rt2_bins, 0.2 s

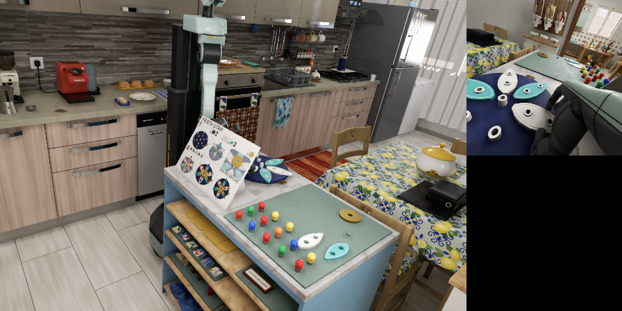R 553 -70 27, 2 34 -94, 100 -2 2, 28, tips 22 24 129, 22 88 131, 8 54 76, -13 52 67. Base. Camera 1628 -1123 812, -68 60 -43, 62 78 11

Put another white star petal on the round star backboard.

0 127 128 129 125 128 128 228 128 122 130 127 133 130 128 128 128 128 128 128 128 128 128
